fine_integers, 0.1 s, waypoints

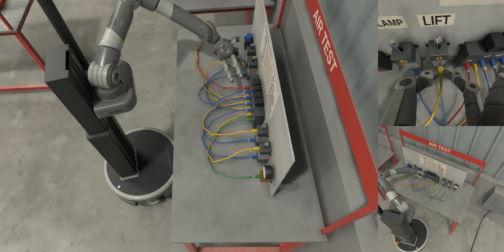R 751 97 165, 61 -23 -76, -36 -93 0, 7, tips 0 -17 175, 30 126 156, 0 13 177, -30 126 156. Base. Camera 343 -923 1368, 3 50 -87, 97 -21 -8
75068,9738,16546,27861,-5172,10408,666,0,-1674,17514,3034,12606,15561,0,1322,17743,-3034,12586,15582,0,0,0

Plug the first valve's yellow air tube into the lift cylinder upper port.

76010,9520,16517,28091,-4637,10404,0,0,1221,15951,3034,12537,15636,0,-3013,14949,-3034,12654,15511,6,-4,1
